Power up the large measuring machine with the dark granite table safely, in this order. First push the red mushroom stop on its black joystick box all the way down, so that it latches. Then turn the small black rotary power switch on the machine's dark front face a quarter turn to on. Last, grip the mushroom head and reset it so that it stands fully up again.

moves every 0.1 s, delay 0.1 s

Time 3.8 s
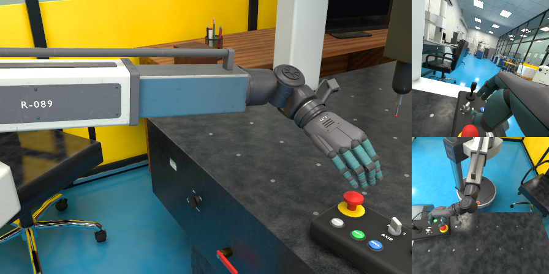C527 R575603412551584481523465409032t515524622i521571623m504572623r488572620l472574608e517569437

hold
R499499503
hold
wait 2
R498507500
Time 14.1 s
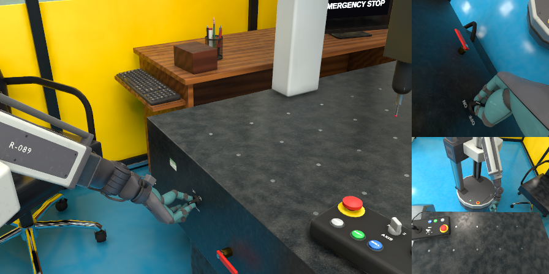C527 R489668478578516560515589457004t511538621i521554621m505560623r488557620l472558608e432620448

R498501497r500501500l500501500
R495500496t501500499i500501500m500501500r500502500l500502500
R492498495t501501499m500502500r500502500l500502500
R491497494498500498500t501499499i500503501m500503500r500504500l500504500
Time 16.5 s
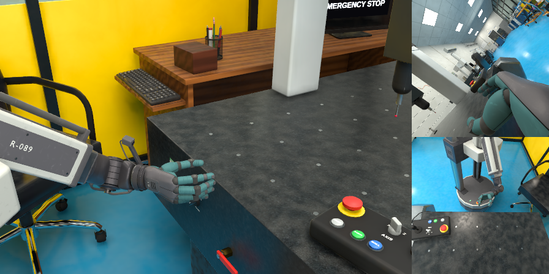C527 R499626452594494534534499406058t515511622i521584623m504585623r488584619l473585605e431617446

R544479483483495496500
R547481482483493498500
R547483482483492500500
R546486482484491502500
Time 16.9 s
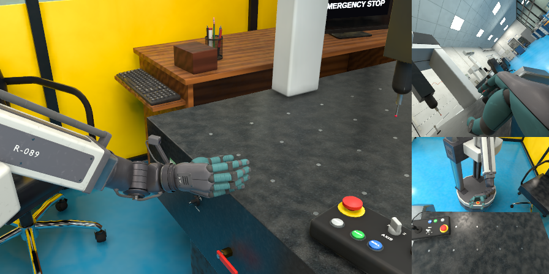C527 R517616445591497542540473412058t515511622i521584623m504585623r488584619l473585605e446613435

R544487482484491504500
R541488482484491507500
R538489482485492508500
R534490482486492510500
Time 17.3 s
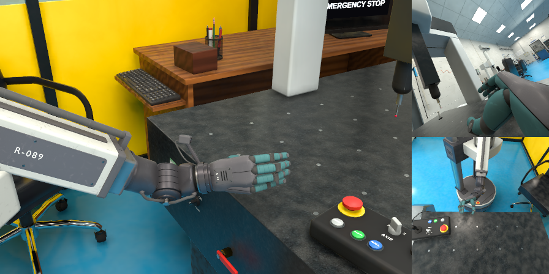C527 R535611438584513553552456427058t515511622i521584623m504584623r488584619l473585605e460606422

R531490483486492511500
R528490484486493512500
R527491485487495513500
R524493486487496513500
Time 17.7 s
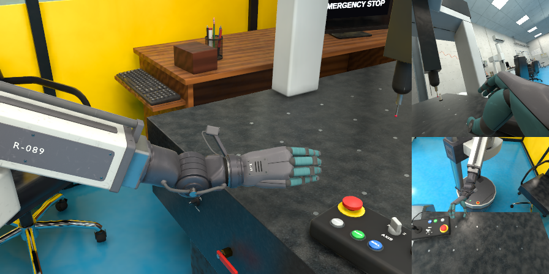C527 R549607431574536557567451444058t515511622i521584623m504584623r488584619l473585605e472595410

R522493487487496514500
R521494487488496515500
R520495489488497515500
R518496489488497514500
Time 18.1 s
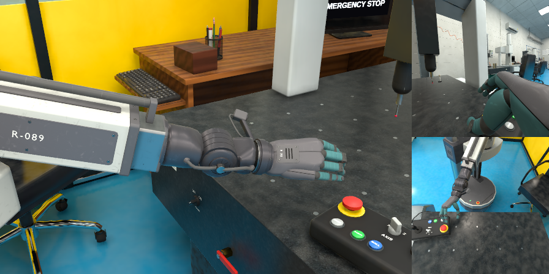C527 R558605426560560553580457457058t515511622i521584623m504584623r488584619l472585605e482582404

R517498490488497514500
R516500491489498515500
R515501493489498515500
R514503495488499514500
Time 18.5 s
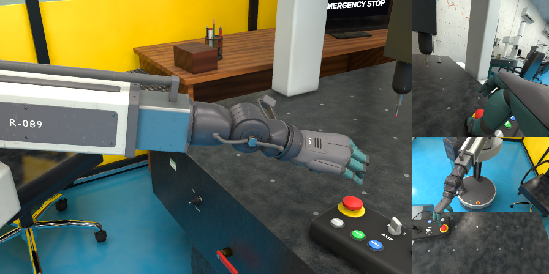C527 R566605421541581542590471468058t515511622i521584623m504584623r488584619l472585605e494571402

R513506496488499514500
R512509498488500515500
R511510499488500515500
R509511500489500513500
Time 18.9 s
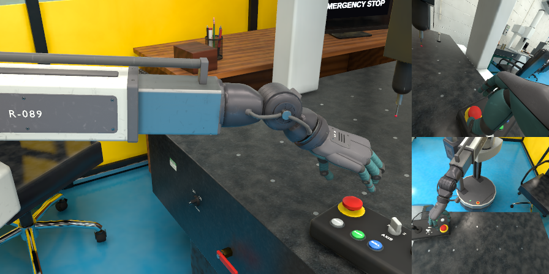C527 R570609418521594527595486473058t515511622i521584623m504584623r488584619l472585605e506565404

R507510500490500512500
R505509500492500510500
R504507501494500507500
R502503501496500504500
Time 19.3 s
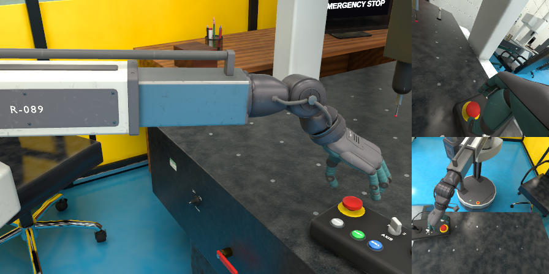C527 R573613417505599514597499474058t515511622i521584623m504584623r488584619l472585605e517562409

hold
hold
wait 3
R499500502
hold
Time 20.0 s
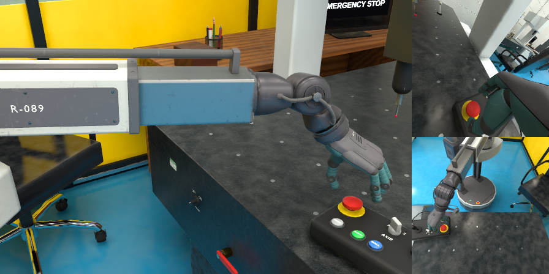C527 R573614417503599512597500474058t515511622i521584623m504584623r488584619l473585605e519562411

hold
hold
R499508500500500499500t500503500i500497500m500496500r500497500l500497501
R499516499i500499500m500499500r500496500
R499519499t501513498i500493500m500496499r500497500
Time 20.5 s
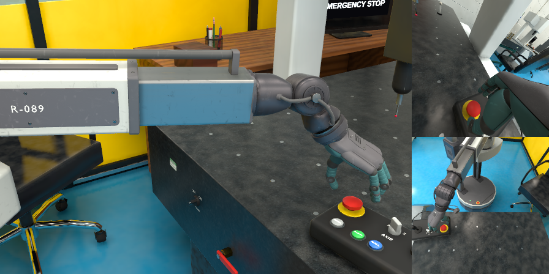C527 R573614418503599512597500474058t515511622i521584623m504584623r488584619l473585605e519564411

R500517500t500501500i500498500m500498500
R500513501t500503500i500498500m500498500
R500508501t501510499i500494500m500495500
R500505501t500498501i500501500m500499500
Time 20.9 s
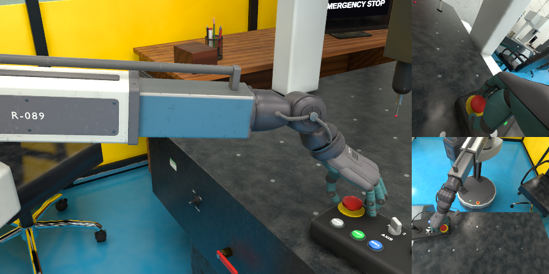C527 R573622417504599512597500474048t515517622i521579623m504580623r488581619l473582606e519570410

R500503501m500501500
R499502501t499492501
hold
Rt500496500
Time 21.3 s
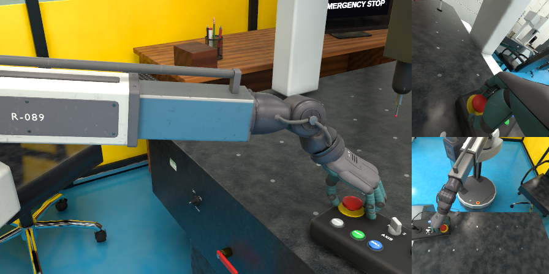C527 R573624417504599512597499474047t515517622i521580623m504579623r488581619l473582606e519571410

Rm500503501
Rt500501500i500499500m500500501r500498500l500498500
R500499500t500504500i500496500m500496500r500495500l500495501
R500498500m500495500l500497501
R500498501i500496500m500495500r500495500l500499500
Rt500502500i500494500m500495500r500495500l500497500
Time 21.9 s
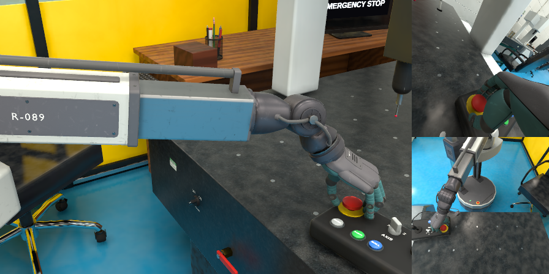C527 R573623417504599512597499474042t515519622i521577623m504575623r488577620l473579607e519571410

R500499501i500494500m500495500r500495500l500495501
Rt500504500i500494500m500495500r500495500l500495501
Rt500504500i500496500m500500499r500495500l500493501
Rt500505500i500499500m500501500r500495500
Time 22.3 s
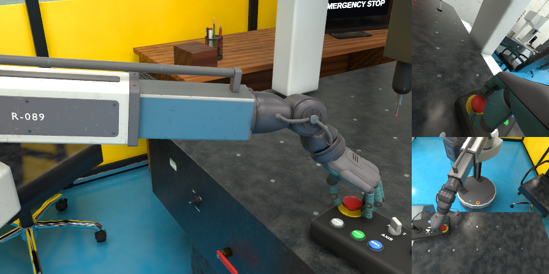C527 R573623417504599512597500474034t515522622i521571623m504571623r488570620l472574608e519570410

Rt500505500r500495500l500497500
Rt500507498i500493499m500497499r500496500l500497500
Rt501519494i499485497m500493498l500496500
R500500501t503530488i499478495m500489497
Rt504532486i499477494m500489497
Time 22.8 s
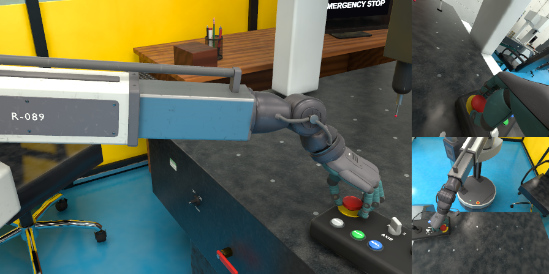C527 R573623417504599512597500474030t515525622i521570623m504571623r488564619l472567608e519570410

R500500501501500500500t504532486i499477494m501489497r500499500l500498500
R500500500504500499500i499477494
R499500500506500498500r500499500
R499499499509500497500
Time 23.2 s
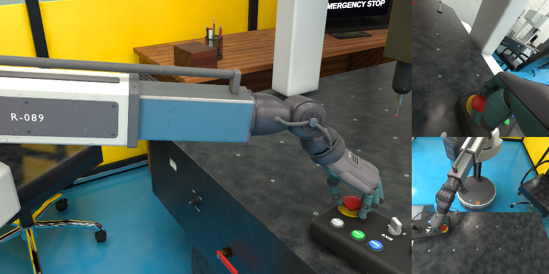C527 R573623417504599516597500474029t515526622i522570623m504570623r488563619l472565608e519571409

R500498499511500497500
R500498498512500497500
R499498499513500497500
R499497499514500496500
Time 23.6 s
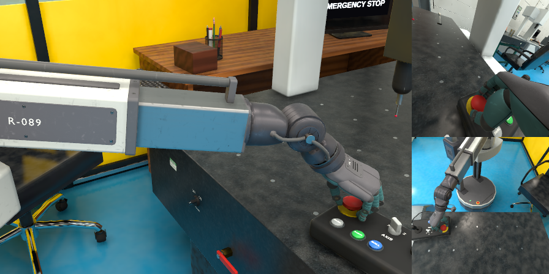C527 R573623417508596528597500474029t515525622i522569623m504569623r488562619l472565608e517572403

R499497498515500496500
R499497498515500496500
R499498498513500497500
R499497498508500498500t504532486i498476493r499503501
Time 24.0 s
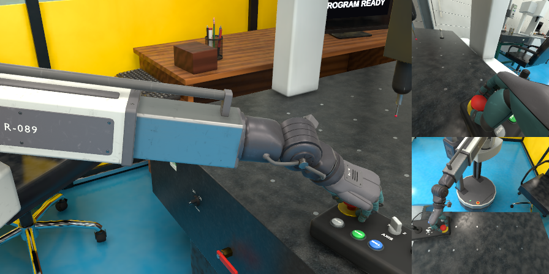C527 R573621417514586549597499474028t515526622i522570623m504568623r488561619l472565608e514575396

R499495499
hold
Rm500493497r500499500
hold
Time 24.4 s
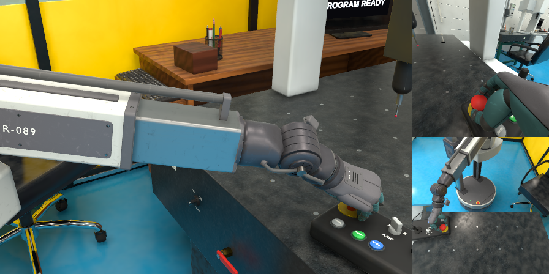C527 R573620417514584553597500474027t515526622i522570623m504568622r487564620l472565608e513576393

hold
R500499500t502517495i498487498m500496499r500501500
R500500500t500499500i500499500m501500500
Ri500501500m500501500r500502500l500501500
Rr500502500
Rt500500499i500501500m500501500r500502500l500502500
Rm500502500r500502500l500502500
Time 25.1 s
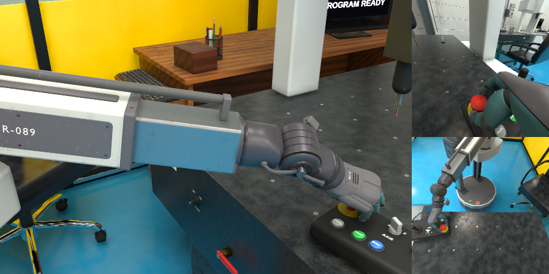C527 R573620416514584553597500474032t515524622i523572624m504569622r487565619l472565608e513576393

Rt500496499i500504499m500505500r500505500l500505500
R500498501t500492500i499507499m500509500r500510500l500510499
R500497501t500490500i499508499m500511500r500514500l500514498
R499495501t500490501i499509500m500512501r500514500l500515497
R499492501t500491500i499508500m500511500r500513500l501510498
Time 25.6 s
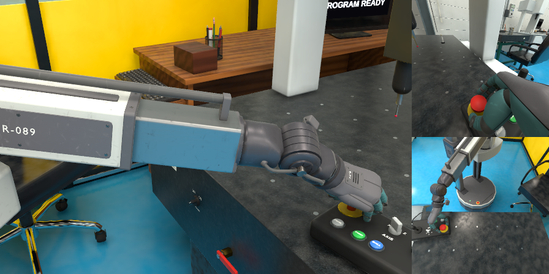C527 R573620416514584553597500474047t515517621i522579623m504578622r487575620l472576608e513575393

R499487501t500490500i499508500m500511500r500512500l500510497
R498480500t500490500i500511499m500511500r500511500l499510496
R496472500t500489500i500511498m500512500r500511500l499510496
R490463499t500489500i500511497m500512500r500511500l499510496
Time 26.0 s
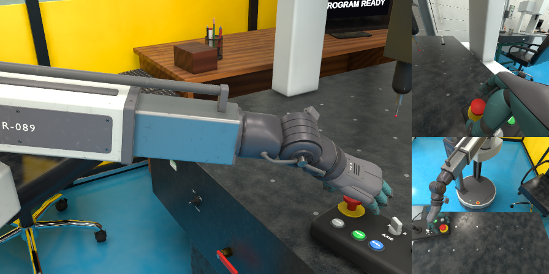C527 R572614416514584553597500474071t515505622i521590623m504592623r487590620l473590604e513571393

R483459499t500489500i500510497m500510500r500512500l500507496
R476461498t500492500r501507500l500506497
R472467497r501504499
R474476497
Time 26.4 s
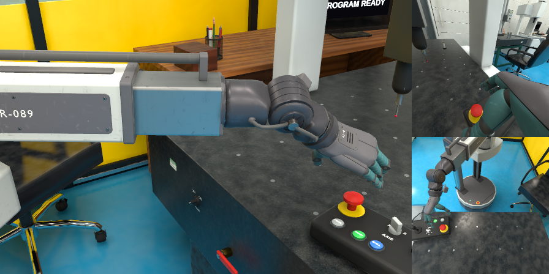C527 R566598415515584552597499474093t515492622i521603619m504604623r487605620l472600599e506557392

R479484498r500501500
R488492499
hold
R500500501
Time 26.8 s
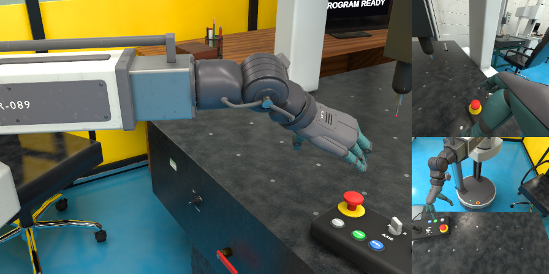C527 R557590414515584553597499474093t515490622i521604619m504605623r488606619l472601598e497551391

hold
hold
hold
hold
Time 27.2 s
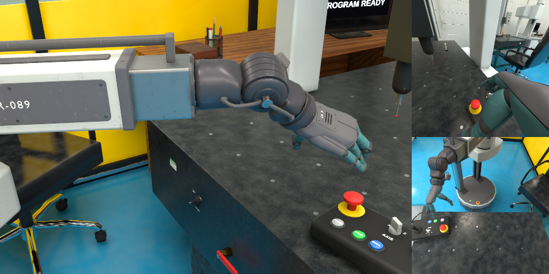C527 R557590414514584553597500474093t515490622i521604619m504605623r488606620l472602598e497551391

hold
hold
hold
hold
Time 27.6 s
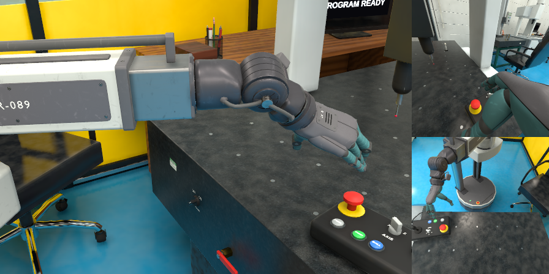C527 R557591414514584553597500474093t515490622i521604619m504605623r488606620l472602598e497551391

done
